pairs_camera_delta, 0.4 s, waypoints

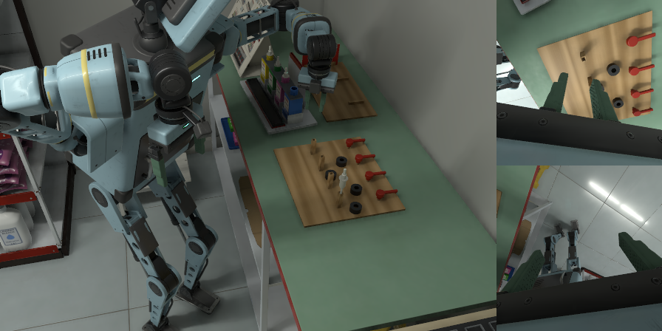R -136 -4 999, 1 75 66, -56 56 -62, 110. L 210 -188 1539, 0 73 68, 95 21 -22, 34. Base. Camera 1091, 0 -75 -67

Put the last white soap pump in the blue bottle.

R: position x=+0 y=+0 z=+0 rotation rx=+0.1 ry=+0.0 rz=+0.0 | L: position x=+38 y=+99 z=-108 rotation rx=-0.8 ry=+2.1 rz=+1.8
